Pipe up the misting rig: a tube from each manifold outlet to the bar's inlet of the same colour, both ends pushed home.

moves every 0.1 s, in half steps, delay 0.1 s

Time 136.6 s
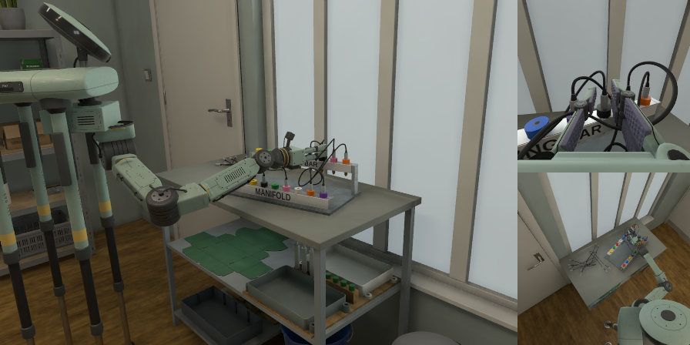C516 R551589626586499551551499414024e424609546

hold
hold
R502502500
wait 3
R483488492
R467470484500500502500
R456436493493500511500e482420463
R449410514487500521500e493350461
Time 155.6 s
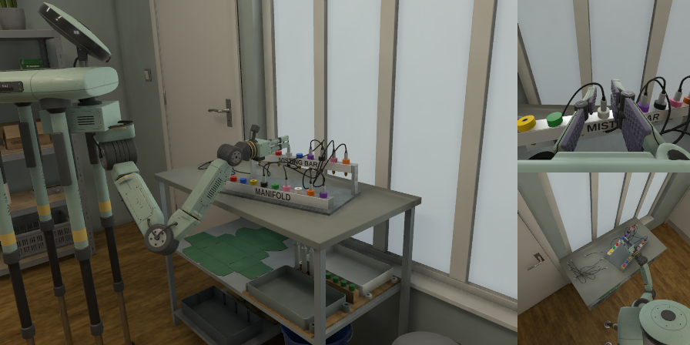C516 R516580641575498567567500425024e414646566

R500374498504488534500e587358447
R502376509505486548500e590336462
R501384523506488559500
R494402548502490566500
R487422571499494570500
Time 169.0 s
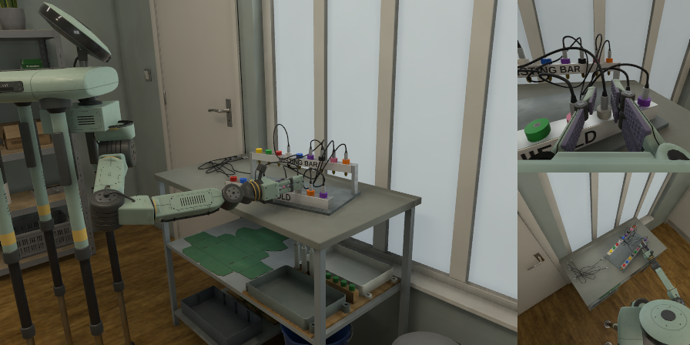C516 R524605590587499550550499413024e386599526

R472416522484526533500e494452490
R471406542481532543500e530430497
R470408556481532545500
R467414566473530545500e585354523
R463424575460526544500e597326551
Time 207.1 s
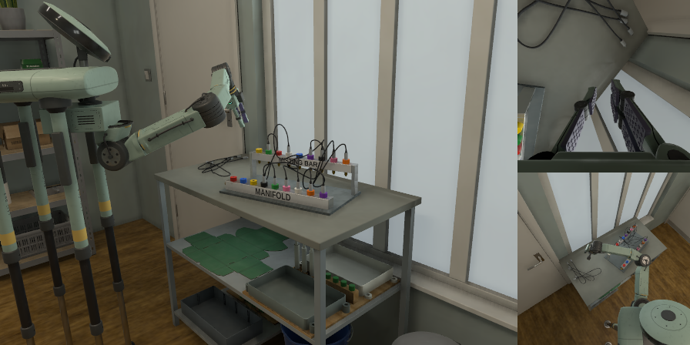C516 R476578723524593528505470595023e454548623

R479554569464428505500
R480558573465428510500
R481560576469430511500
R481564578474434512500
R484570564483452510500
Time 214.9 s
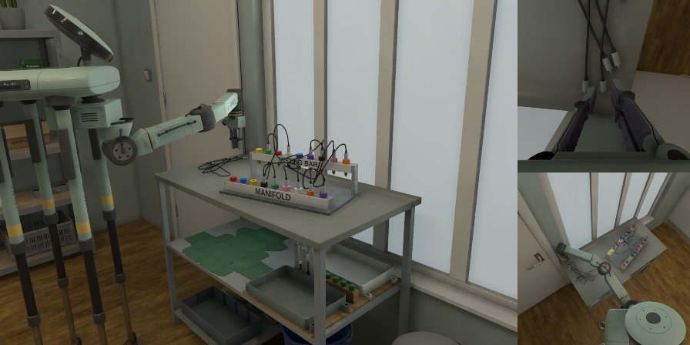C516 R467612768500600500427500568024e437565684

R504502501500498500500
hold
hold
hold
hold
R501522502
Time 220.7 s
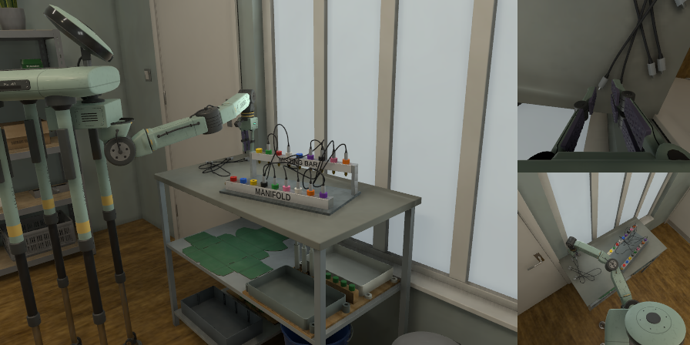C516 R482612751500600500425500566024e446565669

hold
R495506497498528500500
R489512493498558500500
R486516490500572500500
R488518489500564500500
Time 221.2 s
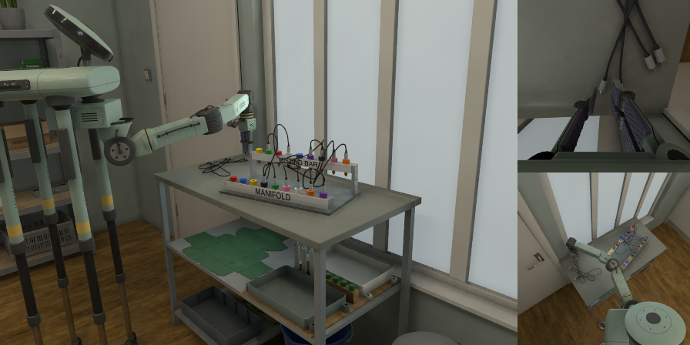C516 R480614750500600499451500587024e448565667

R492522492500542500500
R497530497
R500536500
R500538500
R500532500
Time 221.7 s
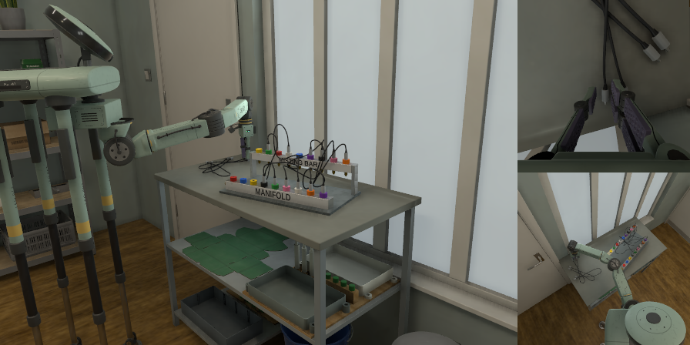C516 R479621749500600499468501595024e449568665

R500520500
R500510500
R500504500500500500476
R500502500
hold
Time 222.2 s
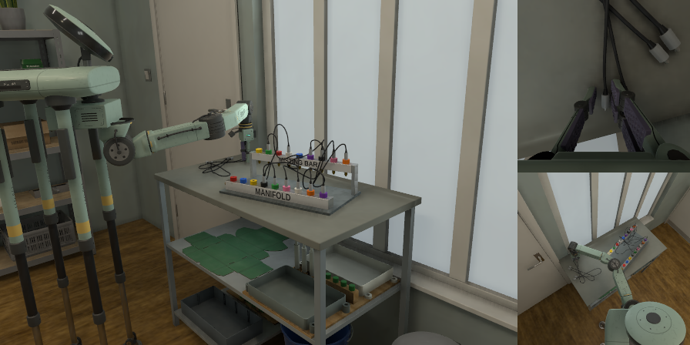C516 R479625749500600499468500595022e450570664

hold
hold
hold
hold
hold
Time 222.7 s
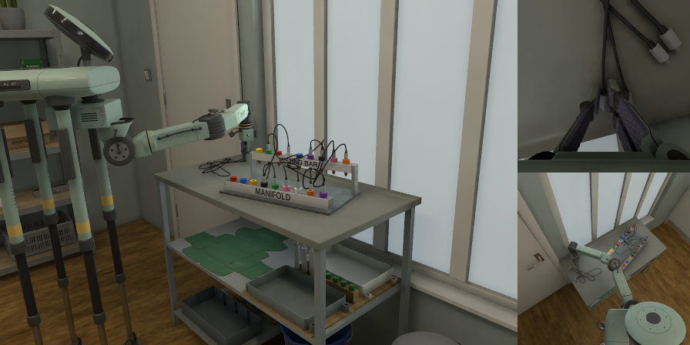C516 R479625749500600499468501595011e450570664

hold
hold
R500474500
R499444498
R491410485
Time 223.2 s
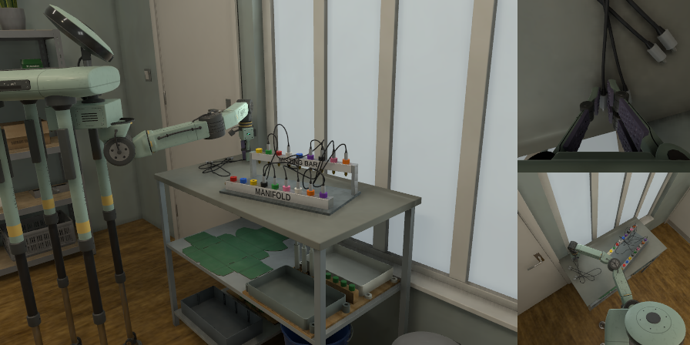C516 R479622749500600499468500595011e449569664

R482388471502504499500
R476376455513516499500
R472378448524532502500
R469380443534544504500
R466386444538550503500
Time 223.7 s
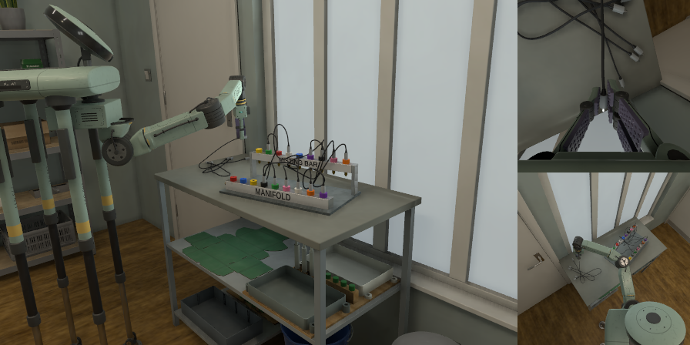C516 R473592739502599512483489598011e451556650

R465390440543554502500
R464394438545556503500e491480368
R464398438547558501500
R463404440549558500500
R464404438550556498500
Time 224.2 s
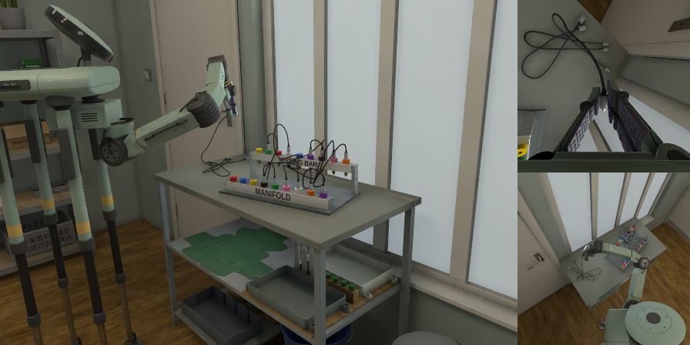C516 R464563724517587546530451582011e449547616

R466404438552556498500
R472402446553554494500e468500422
R477394451555554493500e475502444
R486386457556554491500e471484460
R492380467553552486500e482476489
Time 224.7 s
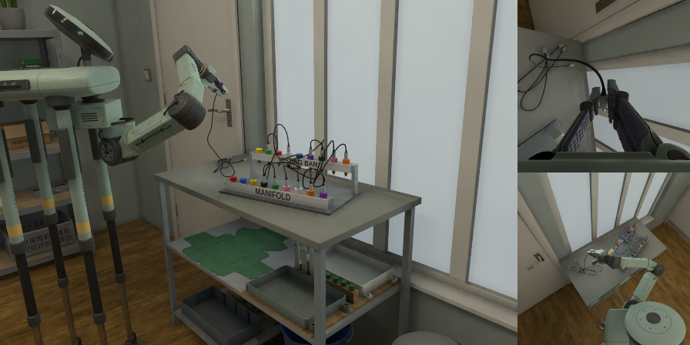C516 R456534708554553565555419520011e438543589

R496372474551548484500e494476515
R501368480552544482500e514484545
R505366479548540481500e514478553
R505362479544536480500e505466555
R503376480535528482500e499466547
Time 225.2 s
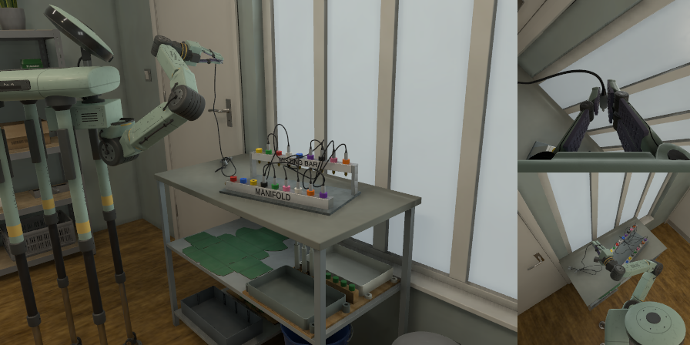C516 R455502702581519556541415468011e439538596

R502394482526520486500e492466533
R503424486515512491500e487472518
R502452492
R503476497
R502488499
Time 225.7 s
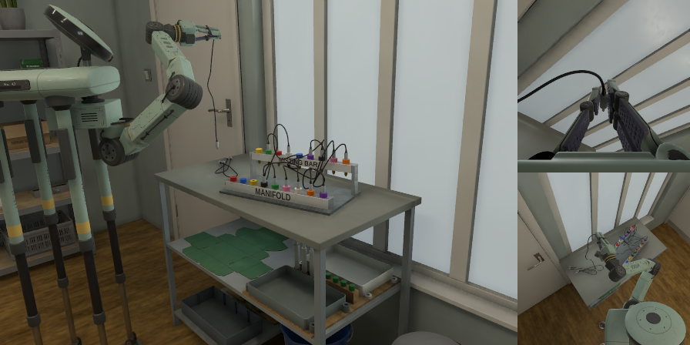C516 R456481698589503546529418450011e436530604

hold
hold
hold
hold
hold
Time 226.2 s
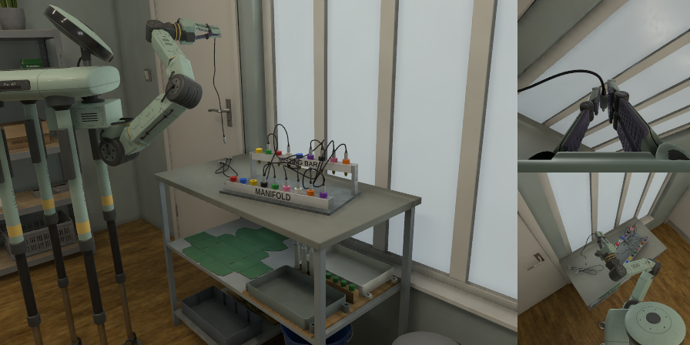C516 R456480698588503546529418450011e436530604

hold
hold
hold
hold
hold
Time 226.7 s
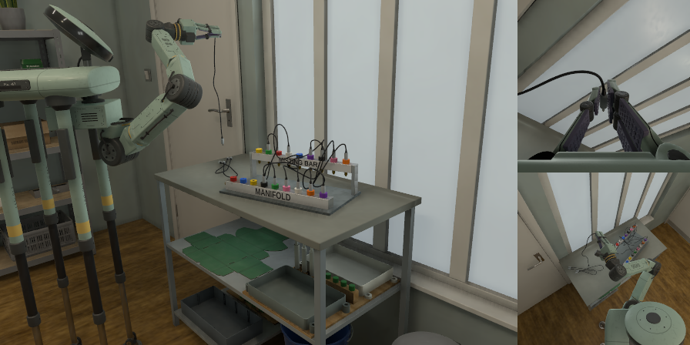C516 R456480698588503547529418450011e436530604

hold
hold
hold
hold
hold
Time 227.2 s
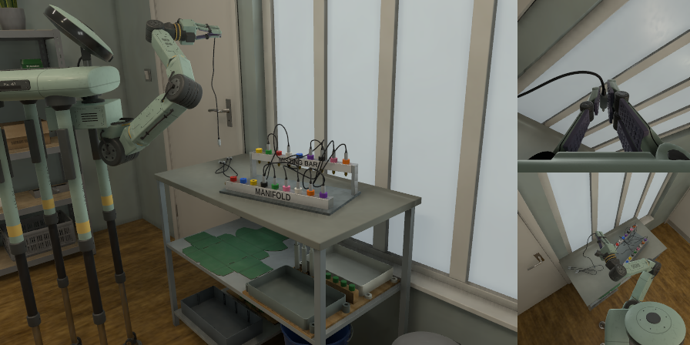C516 R456480698588503547529418450011e436530604

hold
hold
hold
hold
hold
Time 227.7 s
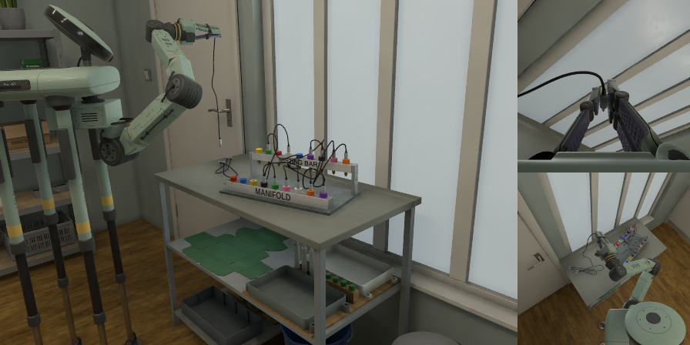C516 R456480698588503547529418450011e436530604

hold
hold
hold
hold
hold
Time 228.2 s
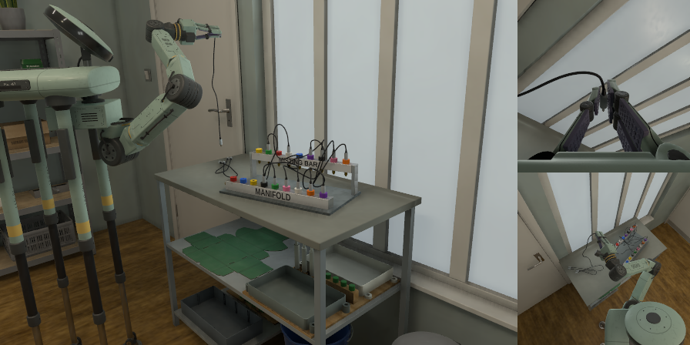C516 R456480698588503547529418450011e436530604

hold
hold
hold
hold
hold
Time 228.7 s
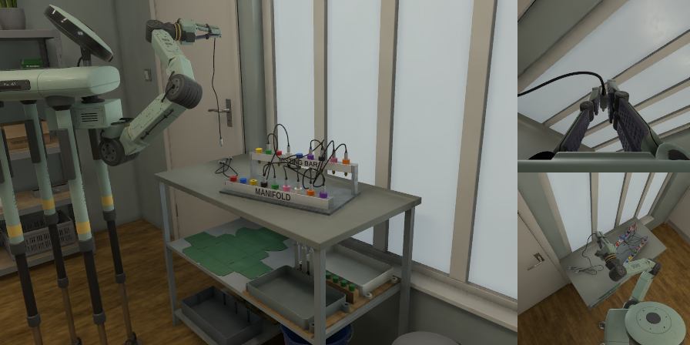C516 R456480698588503547529418450011e436530604

hold
hold
hold
hold
hold
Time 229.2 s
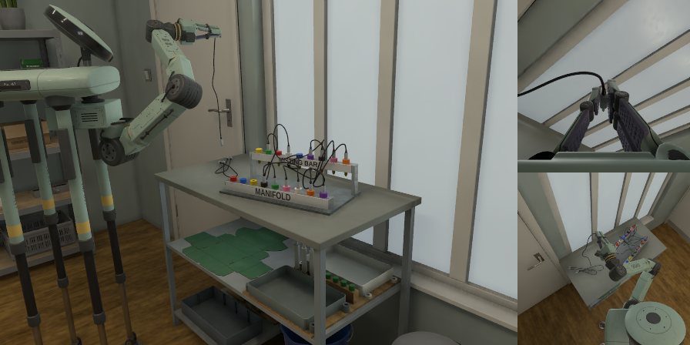C516 R456480698588503547529418450011e436530604

hold
hold
hold
hold
hold
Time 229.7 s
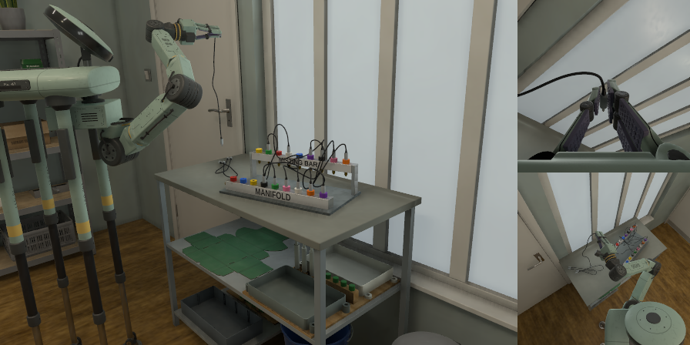C516 R456480698588503547529418450011e436530604

hold
hold
hold
R496502501
R478514499
R456532495500498500500
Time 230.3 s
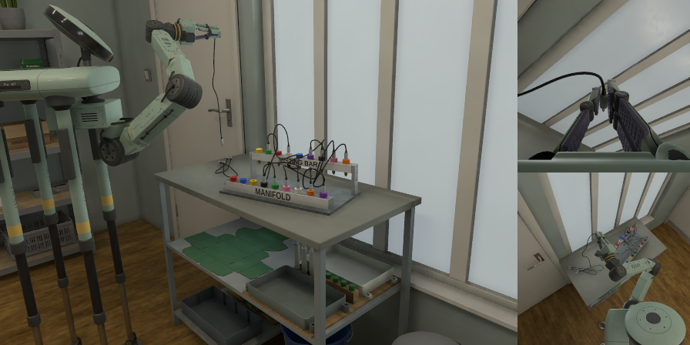C516 R455481698588503547529418450011e436530604

R429554489500492502500
R415576487497484503500e515528489
R425602486494478509500e530552487
R453622482492474515500e542582481
R491626463488472522500e529606441
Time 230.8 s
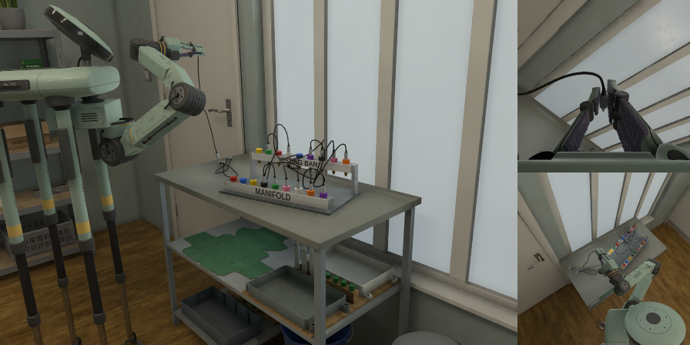C516 R436503694580508559540418458011e441541599

R521622441485472527500e517632414
R545606418482476531500e508646418
R558592405479482534500e499640436
R564582400477488534500e476608437
R561578402478494532500e454580421
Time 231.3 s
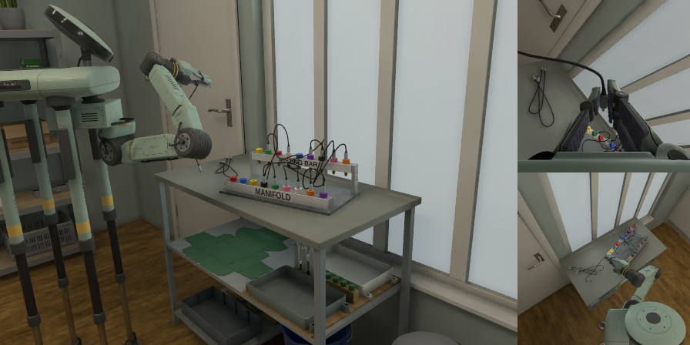C516 R445529676563534570565427478011e443570583

R559586403486498534500e440578419
R556594407496500534500e430588425
R548596415516500529500e415620434
R543598418533502525500e407662459
R538598421548502524500e389680481
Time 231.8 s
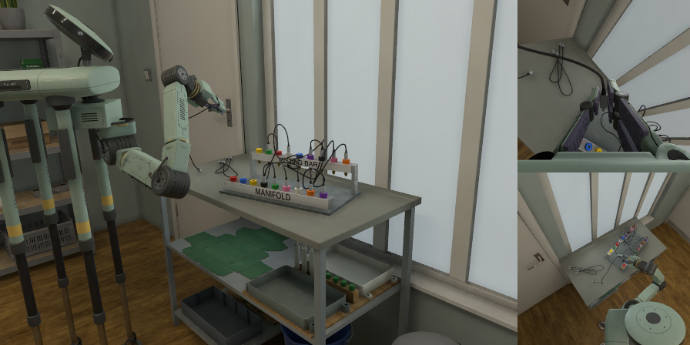C516 R460555649548547574584450478011e422606562

R537598425555500526500e376672502
R537596427558500525500e389664541
R539600425558500525500e410658581
R541608432552500523500
R541612440546500522500
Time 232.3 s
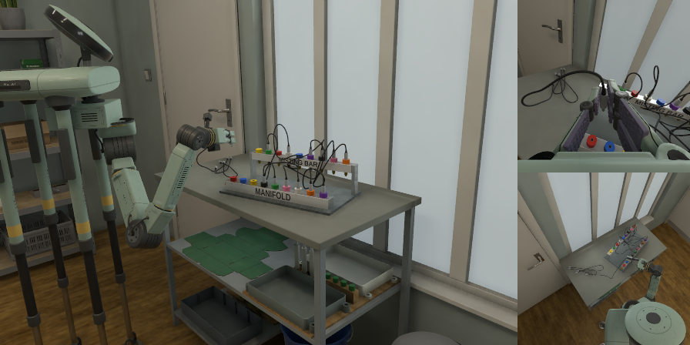C516 R469579631541516590591482462011e399642571

R540602454531500516500
R537592468518500511500
R527564490
R518536513
R510516519
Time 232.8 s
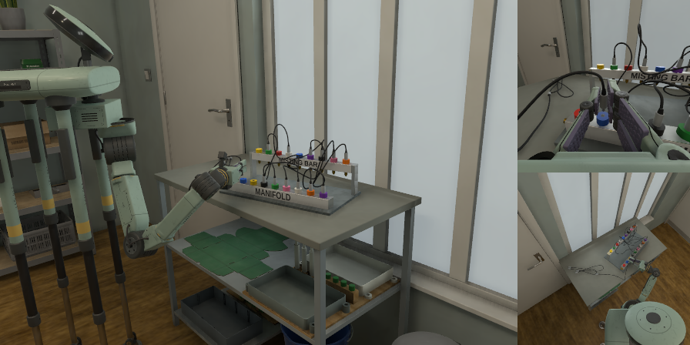C516 R478602623540500592592500460011e389659590

R505508512
R501502504
R500500502
hold
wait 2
R498506500502500500500
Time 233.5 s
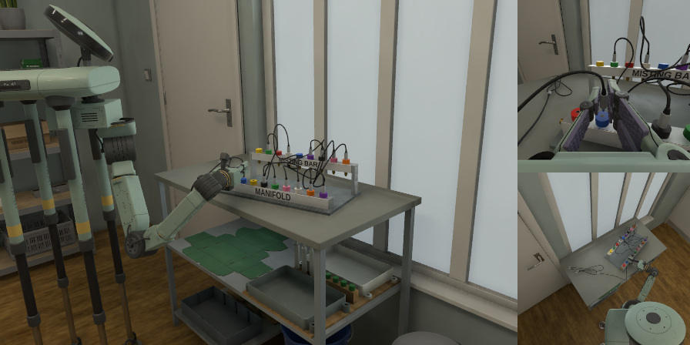C516 R479603625540501592592500460011e389660591

R496512501502500499500
R496514501
R498514501
R500514500
R502518500498500501500
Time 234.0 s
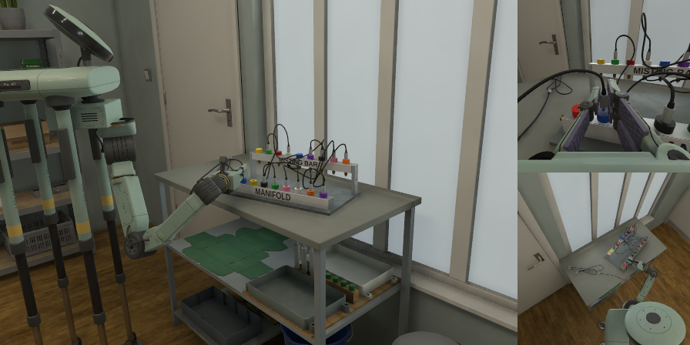C516 R479606625540499592592499460011e387662594

R503522503
R503526503495500505500
R505530503492498506500
R505534503492498508500
hold
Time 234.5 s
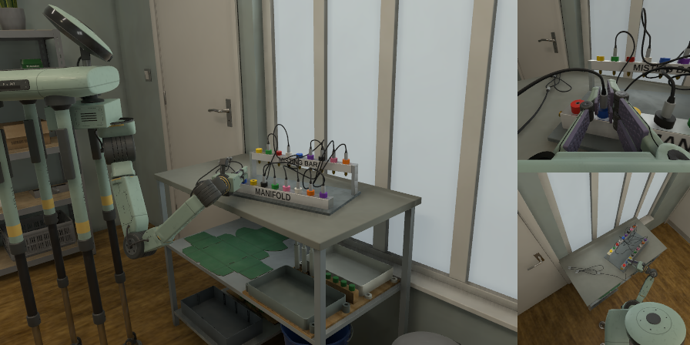C516 R479608625540500592592499460011e387662595

hold
R503520503495500505500
R503512503497500503500
R501506502498500501500
R500500502500500502500
hold
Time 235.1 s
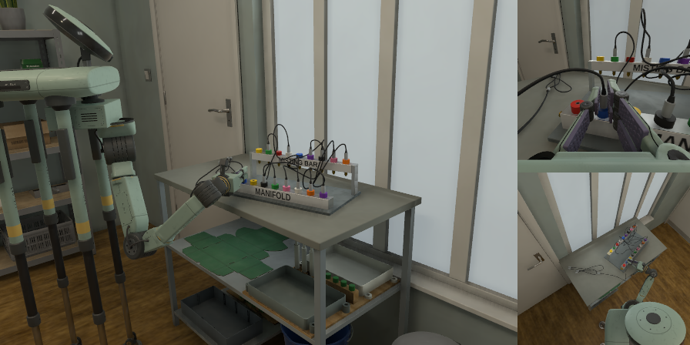C516 R479608625541500591591499459011e387663595

hold
R500498502500500500513
hold
R500500502
hold
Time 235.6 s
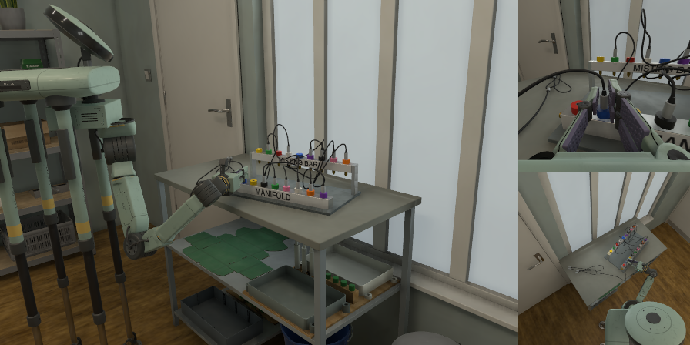C516 R479608626541500591591499459018e387663595

hold
hold
R488480472
R477450451502498500500
R466396463510490500500
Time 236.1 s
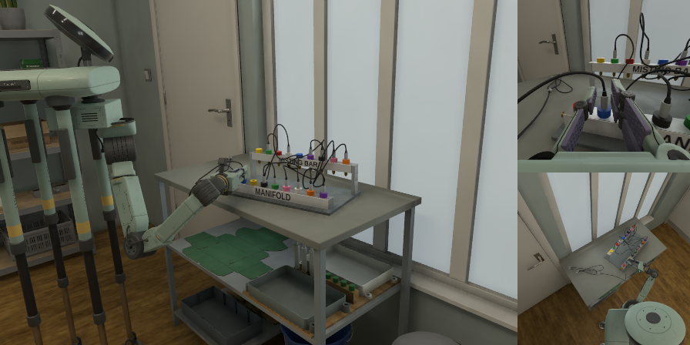C516 R477605622541500591591500459024e387662594

R458350496522482501500
R437324511534470502500e540448440
R418316509545460503500
R404318497549452504500
R400322490552448505500
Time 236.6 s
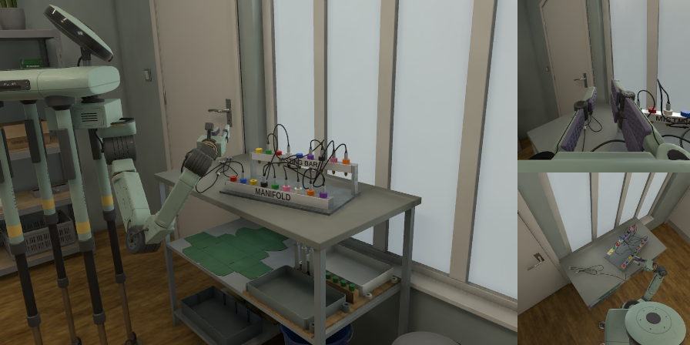C516 R461563620517475595598509485024e395650578

R415320479556446508500
R435312470559446512500
R466306461562444524500
R496310456564440534500e581448514
R531318458562434548500
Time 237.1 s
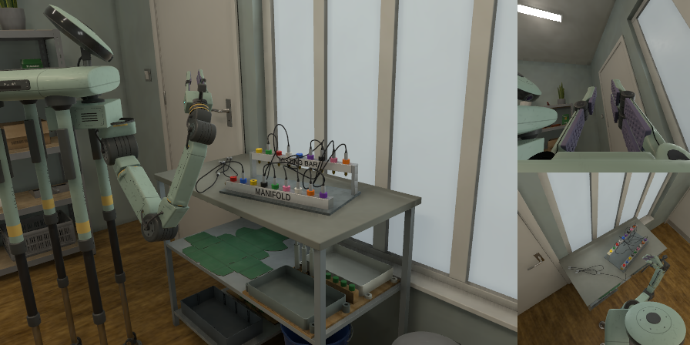C516 R444514613482432571591516538024e411638575

R562334464559428560500
R596362487553422569500
R622394514542420574500
R638430550530422579500
R642460584517424580500
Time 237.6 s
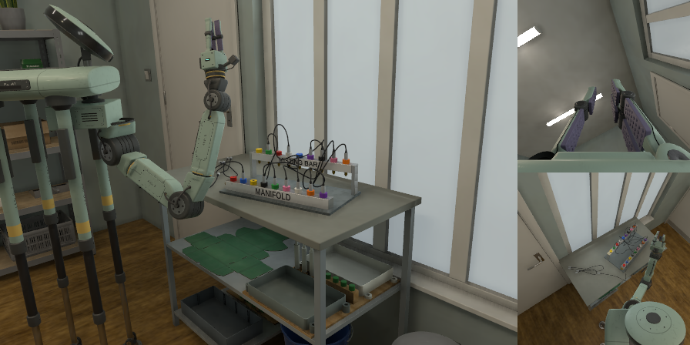C516 R465477610500403525532524592024e433622584

R637486620507426582500
R621510643499432578500
R599532666490434576500
R575550681482436572500
R546564680477442567500
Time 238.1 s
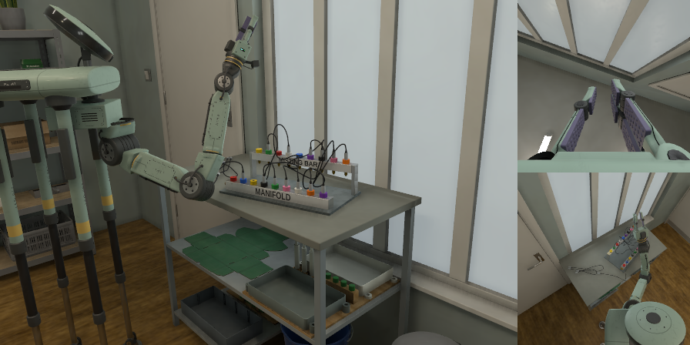C516 R496477645545420540454518587024e443608589

R523578683472446563500e510422486
R498592683464448561500e503414478
R475602675459448558500e499406477
R452614661453450556500e502410490
R433624646450454554500
